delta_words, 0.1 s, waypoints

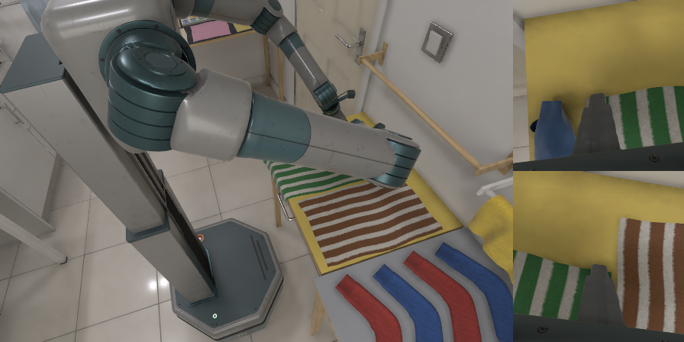R 346 863 674, 40 91 12, 29 0 -96, 0. L 289 863 886, 41 90 13, 29 0 -96, 0. Base. Camera 1641, -7 77 63, 100 9 0

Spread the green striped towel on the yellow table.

R right 16 down 2 away 5 tipaway 0 open 1 L right 14 down 4 away 6 tipaway 0 open 1 B500500500
